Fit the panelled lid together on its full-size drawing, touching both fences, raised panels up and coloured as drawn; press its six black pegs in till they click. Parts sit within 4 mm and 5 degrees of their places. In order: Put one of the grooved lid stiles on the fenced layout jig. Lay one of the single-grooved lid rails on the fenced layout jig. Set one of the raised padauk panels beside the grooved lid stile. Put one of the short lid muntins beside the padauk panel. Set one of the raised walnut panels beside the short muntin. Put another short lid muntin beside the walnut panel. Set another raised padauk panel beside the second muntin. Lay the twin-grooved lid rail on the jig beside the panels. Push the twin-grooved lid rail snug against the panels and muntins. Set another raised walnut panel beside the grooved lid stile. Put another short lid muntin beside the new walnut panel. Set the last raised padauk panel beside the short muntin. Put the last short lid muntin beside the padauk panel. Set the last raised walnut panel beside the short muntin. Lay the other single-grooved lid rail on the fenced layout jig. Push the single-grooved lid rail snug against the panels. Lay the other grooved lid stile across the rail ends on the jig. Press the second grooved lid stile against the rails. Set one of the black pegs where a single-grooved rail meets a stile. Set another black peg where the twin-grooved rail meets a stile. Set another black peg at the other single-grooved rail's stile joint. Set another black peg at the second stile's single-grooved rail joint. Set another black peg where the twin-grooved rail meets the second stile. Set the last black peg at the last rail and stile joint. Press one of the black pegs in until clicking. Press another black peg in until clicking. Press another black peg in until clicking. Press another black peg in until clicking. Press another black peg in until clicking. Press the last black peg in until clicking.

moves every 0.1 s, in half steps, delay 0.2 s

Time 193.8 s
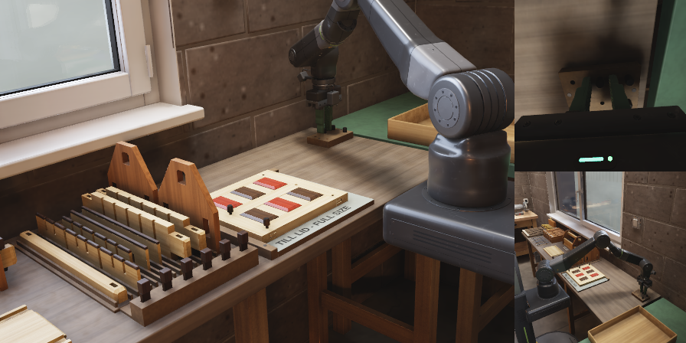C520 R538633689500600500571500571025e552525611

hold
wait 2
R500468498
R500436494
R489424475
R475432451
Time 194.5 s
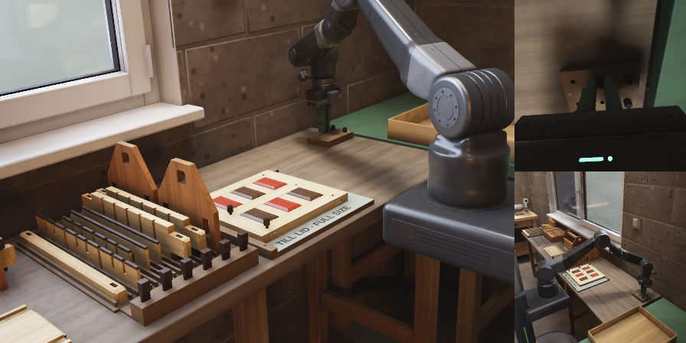C520 R538631689500600500571500571011e552523611

R464456430
R456484416
R453498408
R453498408
R453498408
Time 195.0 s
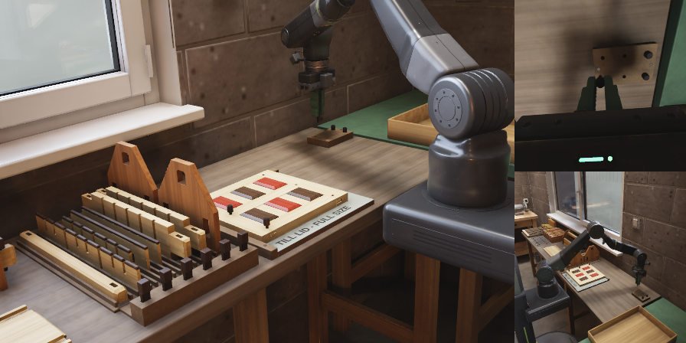C520 R531618675500600501571500571011e550508599

R453498408
R453498408
R453498408
R453500408
R453498408
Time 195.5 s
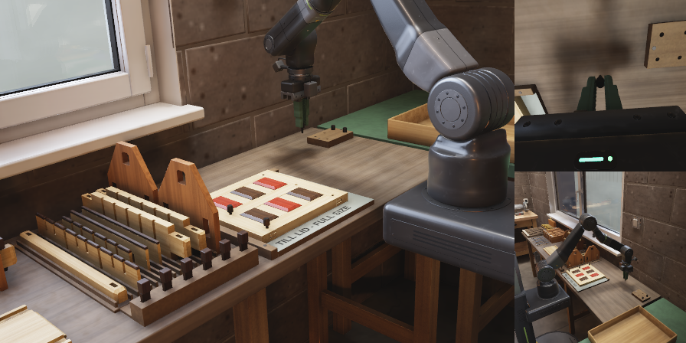C520 R518617651500600501571500571011e544498585

R455498408
R455498408
R453498410
R453500410
R453502410
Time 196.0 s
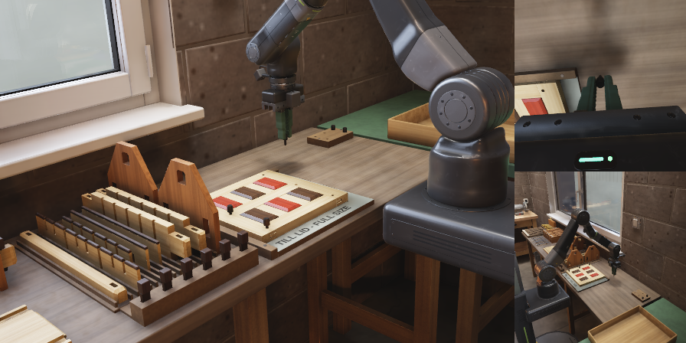C520 R505618626500600501571500571011e538492571

R455504412
R464512426
R473518443
R486514469
hold
